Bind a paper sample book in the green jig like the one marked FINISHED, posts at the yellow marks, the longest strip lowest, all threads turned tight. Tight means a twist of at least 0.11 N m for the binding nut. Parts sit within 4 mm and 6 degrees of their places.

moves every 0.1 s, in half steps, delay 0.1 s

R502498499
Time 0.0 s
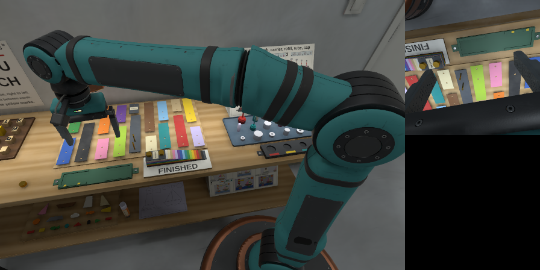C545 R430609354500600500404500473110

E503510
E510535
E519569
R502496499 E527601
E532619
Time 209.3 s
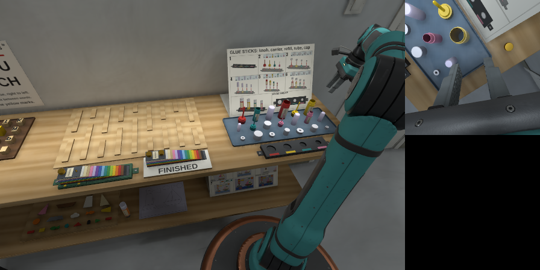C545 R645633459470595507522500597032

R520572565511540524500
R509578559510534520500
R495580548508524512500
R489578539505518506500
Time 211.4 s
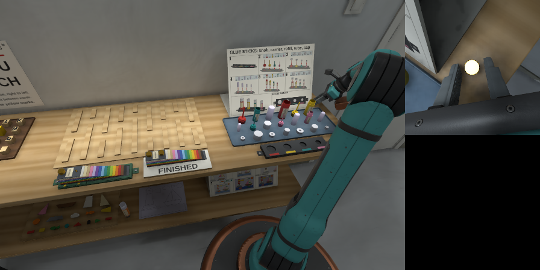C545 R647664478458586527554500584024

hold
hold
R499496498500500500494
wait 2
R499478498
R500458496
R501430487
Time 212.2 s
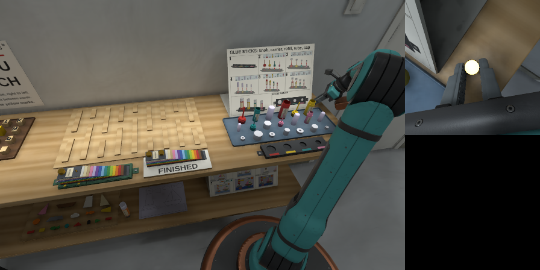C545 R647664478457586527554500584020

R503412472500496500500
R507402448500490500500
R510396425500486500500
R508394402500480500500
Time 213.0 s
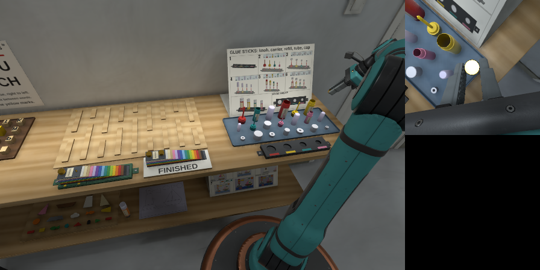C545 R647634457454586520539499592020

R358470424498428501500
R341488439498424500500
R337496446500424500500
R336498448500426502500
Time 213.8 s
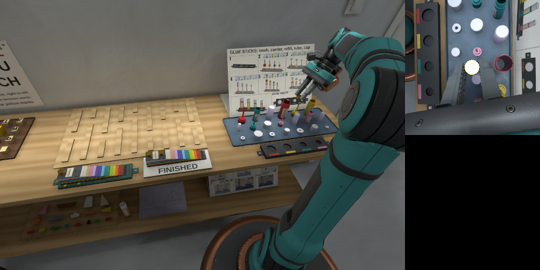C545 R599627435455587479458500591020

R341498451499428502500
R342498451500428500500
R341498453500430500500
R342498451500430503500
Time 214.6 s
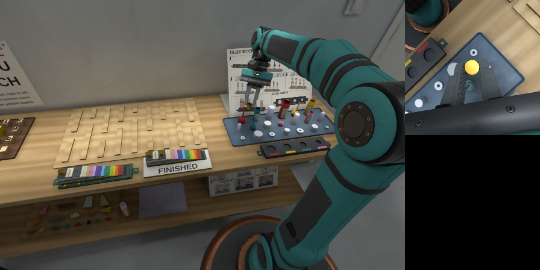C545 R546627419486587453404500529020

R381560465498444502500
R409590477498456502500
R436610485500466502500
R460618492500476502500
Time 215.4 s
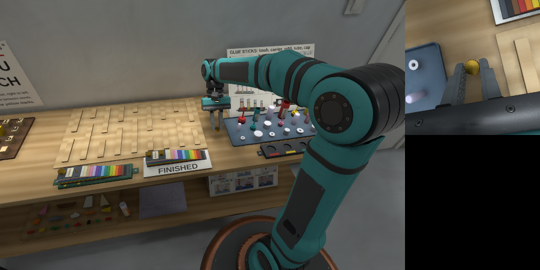C545 R519655412509586450401500483020

hold
hold
hold
hold
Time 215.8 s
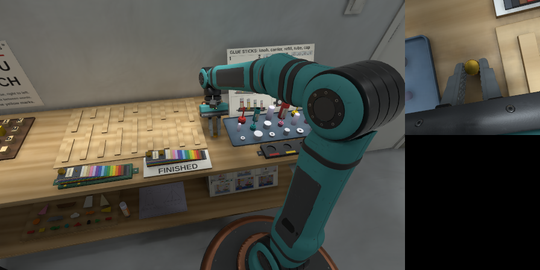C545 R518662412510587451402500480020

hold
R502498500
R504498501
hold
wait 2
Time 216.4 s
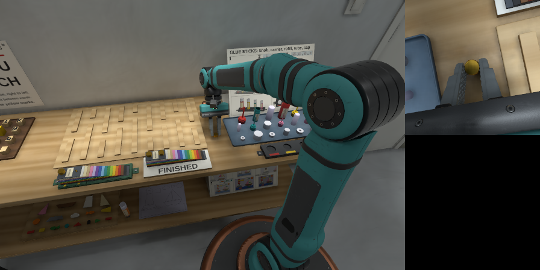C545 R518662412510587451402500480020

R500506498
R500514498
R500516500
R502514500
hold
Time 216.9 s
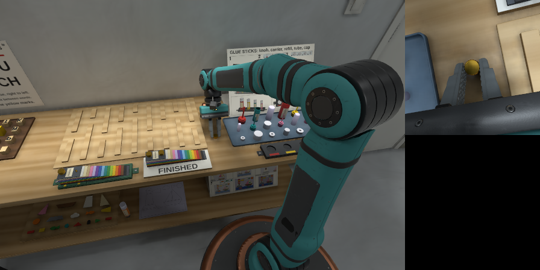C545 R518664412510587451402500480020

R502502498500500500512
hold
hold
R500498498
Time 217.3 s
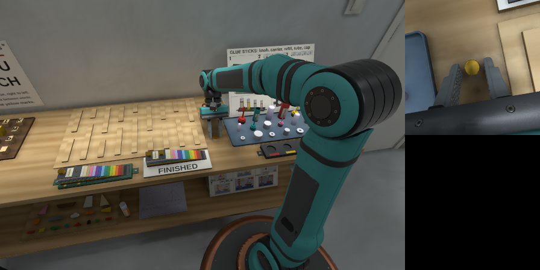C545 R518665412510587451402500480032

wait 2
R500496498508500502500
R500496498518500504500
R500494498529500506500
R500496498537500507500
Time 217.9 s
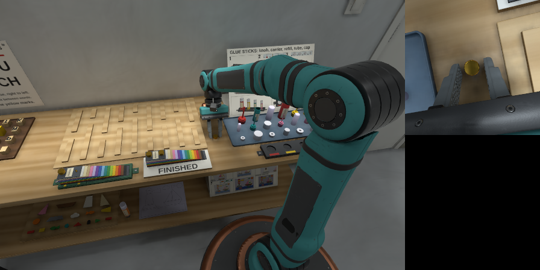C545 R518665412509589456402500480032

R500496500541500508500
R500500500543500509500
R500500500543500509500
R500502498541500508500
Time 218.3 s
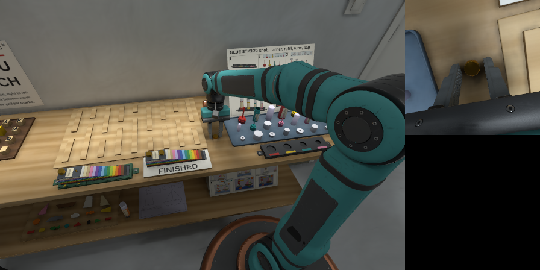C545 R518665413505597478402500480032

R500502498537500507500
R502502498529500506500
hold
R500498500
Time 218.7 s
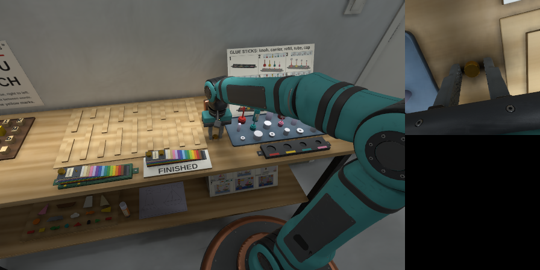C545 R518665412501600498402500481032

hold
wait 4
R503498496
hold
hold
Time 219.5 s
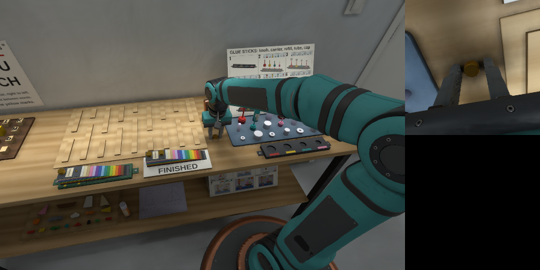C545 R518665413500600500402500480032

hold
hold
R502500500502500500500
R502500500502500502484
hold
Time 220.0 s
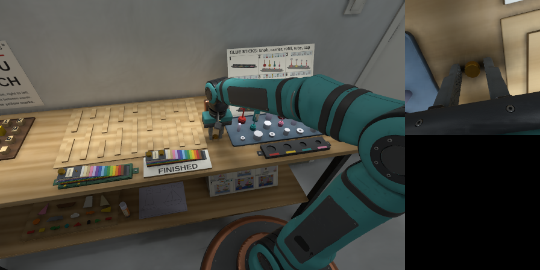C545 R518665412500600500402500480031

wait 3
R500498498500500500494
hold
hold
R500474498
R500448498
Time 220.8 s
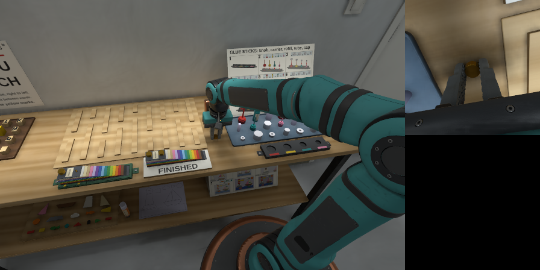C545 R519665412500600500402500481020

R495414497502494500500
R482398490500482500500
R444408474500446498500
R403430457499408498500
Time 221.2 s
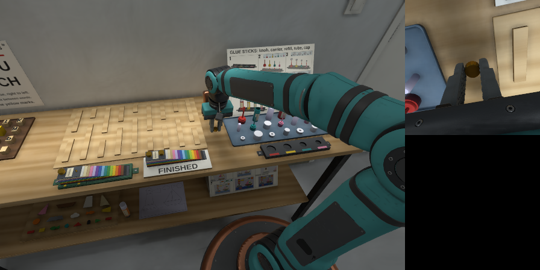C545 R517652412499600501403500475020

R372458441500378500500
R356476434497364501500
R352488431499360502500
R348494431499358501500
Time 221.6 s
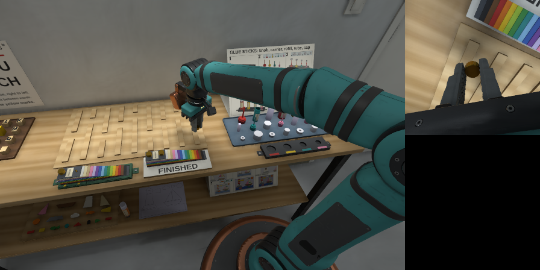C545 R496644402501600501442501419020

R349496431498356501500
R350498430498356501500
R349498432498356500500
R349500431498358502500
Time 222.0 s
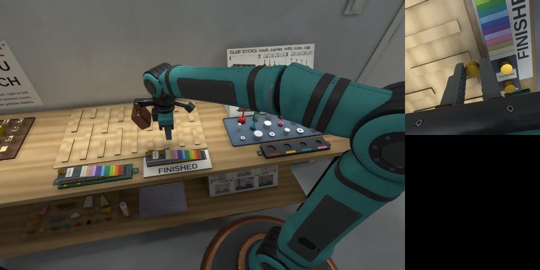C545 R470644391501600501522501403020

R350500431497358501500
R350502431497358501500
R351502431497356500500
R350504432497356500500
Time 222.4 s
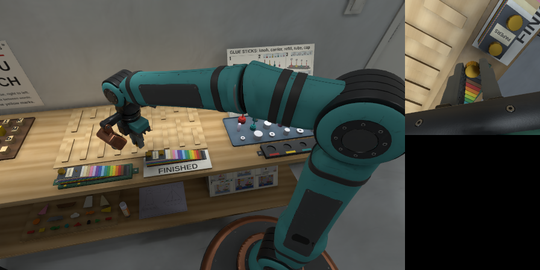C545 R444644380500600501588500452020

R350506431498356501500
R349510432498358500500
R352516434498360502500
R359524437500366502500
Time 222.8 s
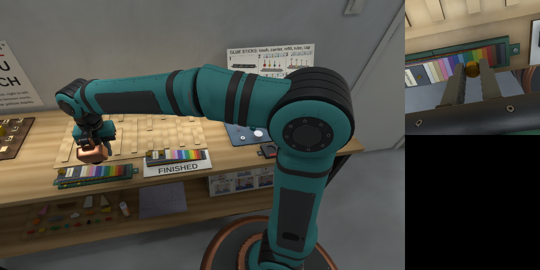C545 R419645368501600500594499534020

R384528446499388502500
R413526456499414502500
R450516476500450500500
hold
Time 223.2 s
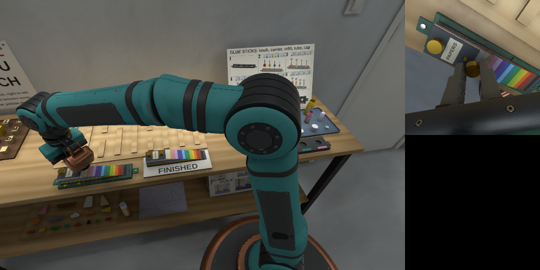C545 R399650359500600500555500583020

R496500498501494502500
hold
hold
R502500499
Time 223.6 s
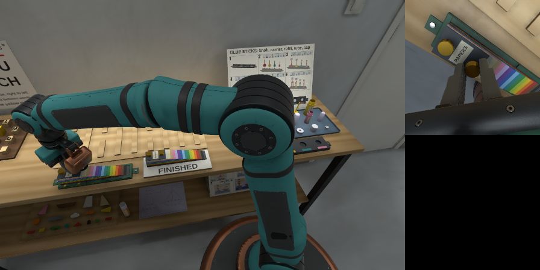C545 R397651359500600500550500586020

R502504499
R502508499
R502510499
R502508499
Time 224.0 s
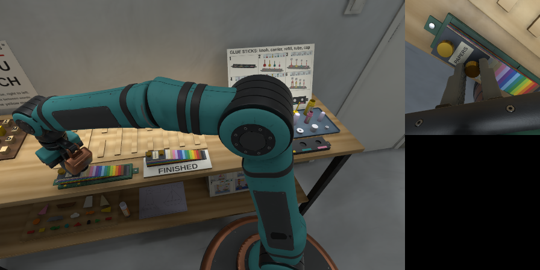C545 R397652359500600500551500586020

R502508499
hold
R502502499500508500500
R502502499500544500500
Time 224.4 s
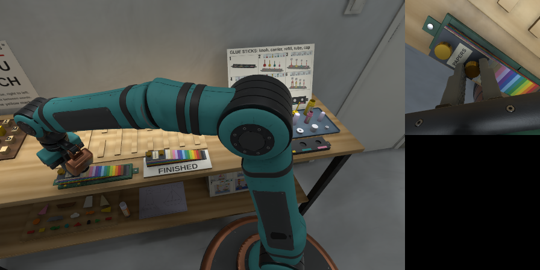C545 R397653359500600500551500586020

R502502499500588500500
R502502499500620500500
R503502497499634501500
R502502497499636502500
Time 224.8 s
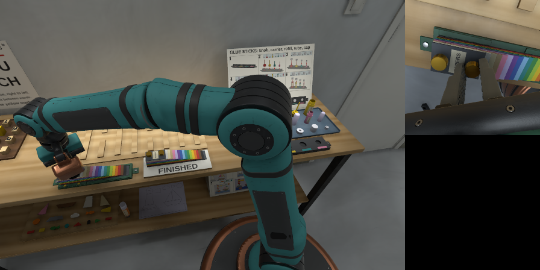C545 R397653359500600500585499552020

R502502496499638502500
R502502499500638500500
R502502498500638500500
R502502498500636502500
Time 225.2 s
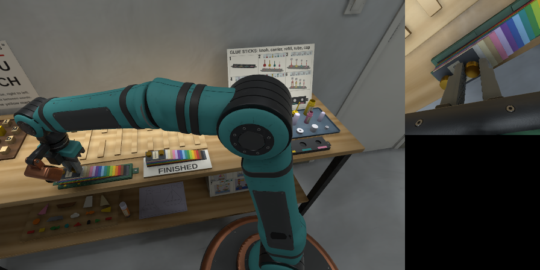C545 R398653359501600500597500474020

R501502497501636502500
R501502497501638502500
R500502497501638501500
R501502498502638501500
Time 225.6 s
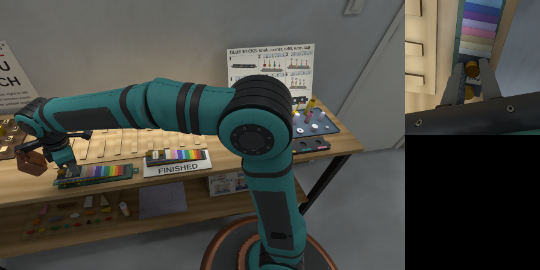C545 R398653359500600500548500412020

R501502498502636501500
R500502498500636502500
R502502498500638502500
R502502498500638502500
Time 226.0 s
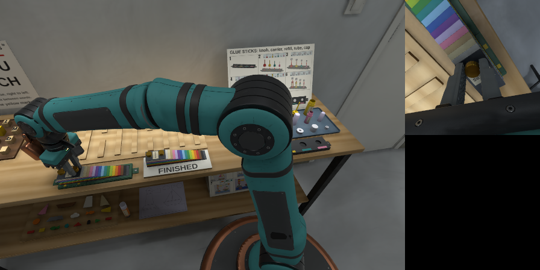C545 R398653359500600500471500404020

R501502497500638500500
R501502497500636500500
R500502497500636500500
R499502497500638500500
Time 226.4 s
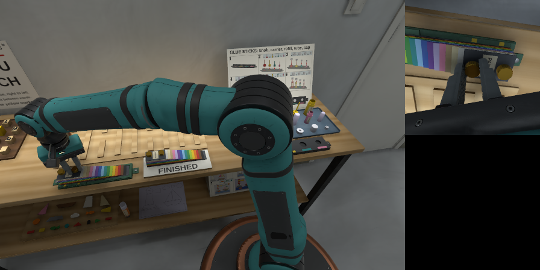C545 R398653359500600500411500455020

R501502498500638500500
R500502498500638500500
R500502498500636500500
R500502498500636500500
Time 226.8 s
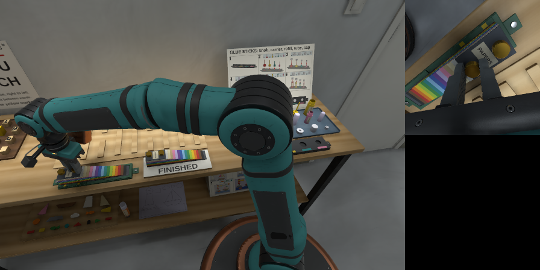C545 R397653359500600500406500534020

R501502497500638500500
R500502497500638500500
R501502499500638500500
R501502498500616500500
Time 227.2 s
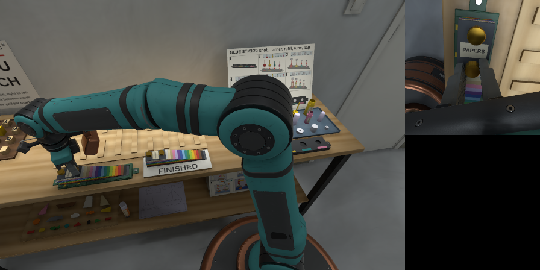C545 R397653359500600500459500591020

R501502498500574500500
R500502498500534500500
hold
hold
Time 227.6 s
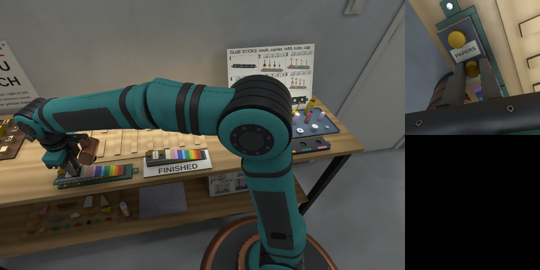C545 R397654359500600500500500600020

hold
R500502498500500500510
R500502498500500500509
hold
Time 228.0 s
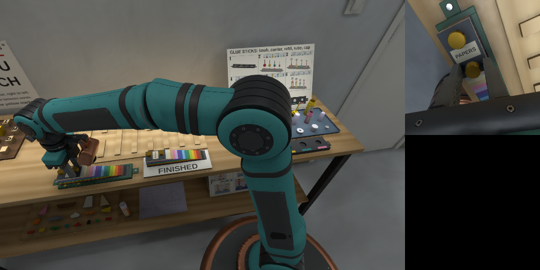C545 R397654359501600500500500600030

hold
R504494500500480502500
R504494500500438502500
R504492498500396500500
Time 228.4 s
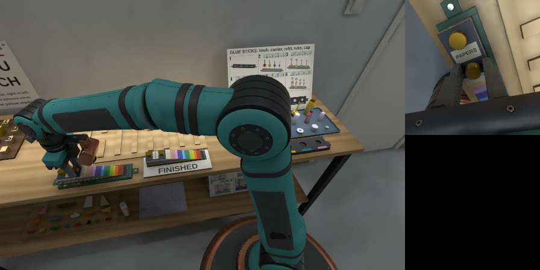C545 R397654359500600500495500600029

R502492498500372500500
R502494499500366500500
R503496499500364500500
R503498500500364500500
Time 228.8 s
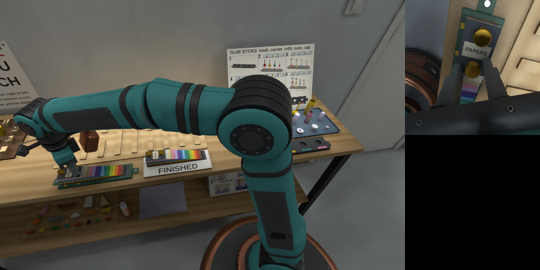C545 R397653359500600500430500571029

R502496499500364500500
R502498499500364500500
R501496498500364500500
R502498498500364500500
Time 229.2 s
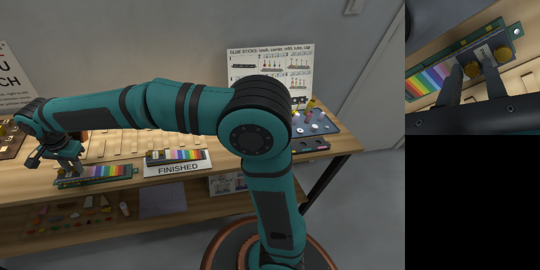C545 R397653359500600500400500498029

R502496498500366502500
R503496499499366502500
R503496499499364502500
R503496500500364500500
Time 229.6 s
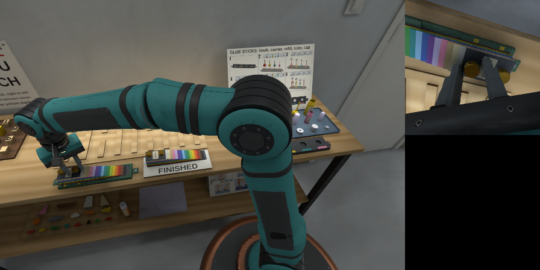C545 R397653359500600500431500427029

R502498499500364500500
R502498499500364500500
R502498500500364500500
R502496500500364500500
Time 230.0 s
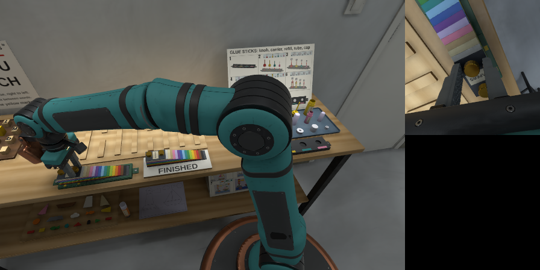C545 R397654359500600500505500400029

R502496498500364500500
R503496499500364500500
R503498499500364500500
R503498500500366500500
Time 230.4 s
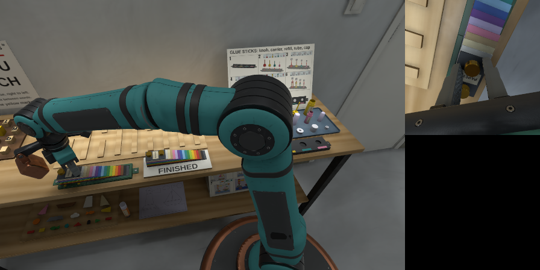C545 R397653359500600501576500435029

R502496499499366498500
R502496499499364498500
R502496498500364500500
R502498498500364500500
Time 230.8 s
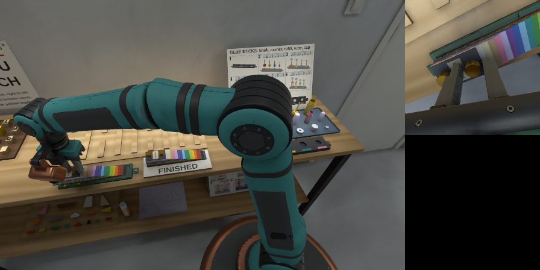C545 R397653359500600500600500509029

R502496498500364500500
R503496499500368500500
R501496498500400500500
R501498499500444500487
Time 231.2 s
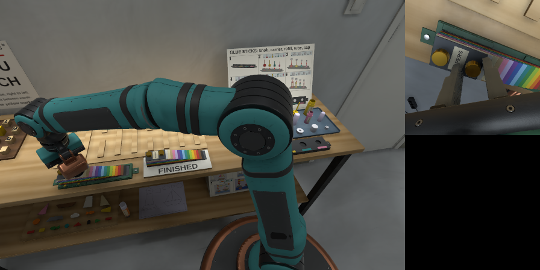C545 R397653359500600500563500578029

hold
hold
hold
R502498499500504500500
R502498499500536500494
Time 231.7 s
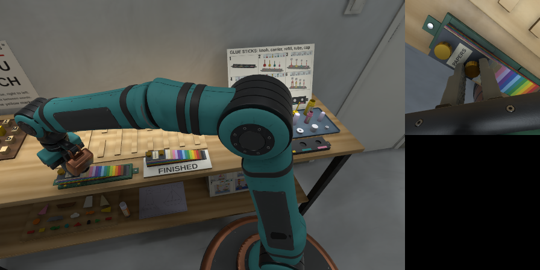C545 R397653359500600500550500586020

R502500499500580500500
R502500499500616500500
R502500499500632500500
R501500498500636500500
